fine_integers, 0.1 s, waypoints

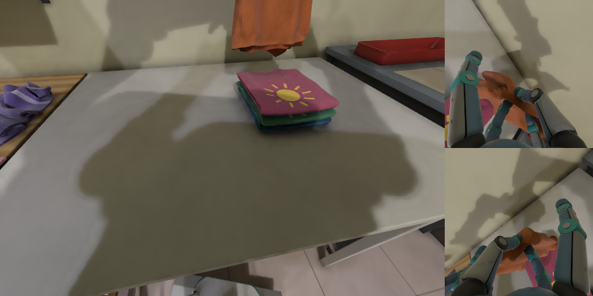R 705 -91 294, 64 31 -70, -63 -30 -71, 3, tips 0 0 122, 76 0 122, 0 16 120, -75 0 122. L 663 32 297, 69 17 -70, 57 47 67, 3, tips 0 -1 121, 75 0 122, 0 -17 119, -75 0 122. Base. Head 9 46. Camera 157 12 243, 69 10 -72, 15 -99 0
70458,-9097,29449,-20467,12854,-5340,293,0,-41,12198,7556,0,12200,0,1592,12018,-7546,0,12157,66345,3204,29729,11842,21652,6940,300,0,-74,12127,7527,0,12181,0,-1714,11922,-7528,0,12180,0,0,0,1507,7986

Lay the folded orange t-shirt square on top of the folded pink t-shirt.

70664,-9069,29288,-20465,12847,-5342,0,0,1973,10561,7547,0,12207,0,-1218,10172,-7519,0,12169,66653,3241,29571,11883,21647,6904,76,0,-2009,10528,7493,0,12196,0,903,10320,-7494,0,12195,2,5,-10,1507,7990
